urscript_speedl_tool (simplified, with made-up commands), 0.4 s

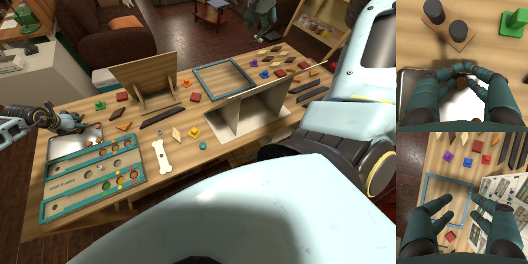R 239 266 616, 27 94 21, 61 0 -79, 32, tips 19 -24 131, 19 24 131, -19 24 131, -19 -24 131. L -566 531 318, -20 91 37, 88 0 47, 0, tips 19 10 129, 19 -5 127, -19 -18 131, -19 17 130. Base. Camera 558, 0 88 48, 100 0 0

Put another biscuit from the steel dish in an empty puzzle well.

right: speedl(in_tool([0.000, -0.002, 0.001, 0.00, 0.00, 0.00]), a=5)
right: rq_move(180)
right: set_thumb([0.000, 0.000, 0.000])
right: set_index([0.000, 0.000, 0.000])
right: set_middle([0.000, 0.000, 0.000])
right: set_ring([0.000, 0.000, 0.000])
left: speedl(in_tool([-0.041, 0.028, -0.147, 0.34, -0.01, -0.72]), a=5)
left: rq_move(255)
left: set_thumb([0.000, 0.000, 0.000])
left: set_index([0.000, 0.000, 0.000])
left: set_middle([0.000, 0.000, 0.000])
left: set_ring([0.000, 0.000, 0.000])
set_base([0.000, 0.000, 0.000])
